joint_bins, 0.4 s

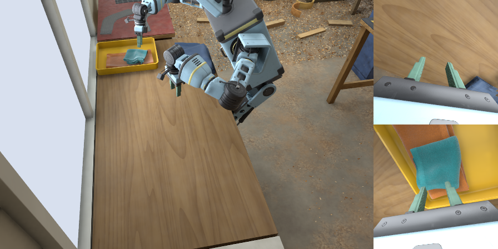R joints 116 50 -85 93 -86 76 -123, 581 -243 117, 14 26 -95, -23 -93 -29, 44. L joints 125 65 -78 114 -80 105 70, 443 330 215, 0 -1 -100, 33 -94 1, 50. Torso joints 382. Base. Camera 589 1409 1198, -12 -65 -75, -98 18 0

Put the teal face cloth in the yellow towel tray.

105 147 147 102 172 113 75 102 128 128 128 128 128 128 128 115 128 128 128 128
